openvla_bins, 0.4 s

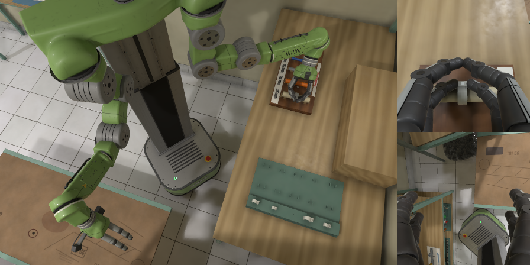R -312 361 913, 20 63 75, -92 -14 36, 126, tips 18 -74 147, 18 74 147, -18 74 147, -18 -74 147. L 434 -154 1165, -18 87 46, -93 -30 20, 0, tips 18 5 146, 18 -8 146, -18 -15 146, -18 12 147. Base. Camera 1094, -7 -41 -91

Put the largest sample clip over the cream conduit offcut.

128 128 128 128 128 128 255 128 128 128 128 128 128 128 128 128 128 128 128 128 129 129 128 128 128 0 128 128 128 128 128 128 128 128 128 128 128 128 128 128 128
